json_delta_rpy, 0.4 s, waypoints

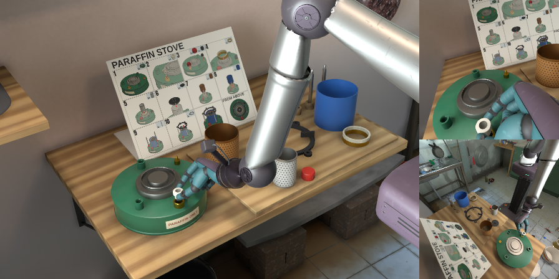R 532 362 104, 31 66 -68, 90 -43 -1, 10, tips 15 28 124, 15 61 125, 7 45 63, -11 43 56, -22 42 51. Base. Camera -318 747 868, 73 -40 -56, -51 -86 -4

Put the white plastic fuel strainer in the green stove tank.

{"arm": {"position": {"x": 0.8, "y": -1.0, "z": -2.2}, "rotation": {"roll": -0.3, "pitch": -0.9, "yaw": 0.0}, "grip": 0.00, "thumb": {"thumb_x": 0.9, "thumb_y": 11.3, "thumb_z": -2.8}, "index": {"index_x": 1.9, "index_y": -10.6, "index_z": -3.7}, "ring": {"ring_x": -0.2, "ring_y": 0.3, "ring_z": -0.2}, "little": {"little_x": 0.5, "little_y": 0.0, "little_z": -0.1}}, "base": {"forward": 0.1, "left": 0.0, "turn_left": 0.0}}
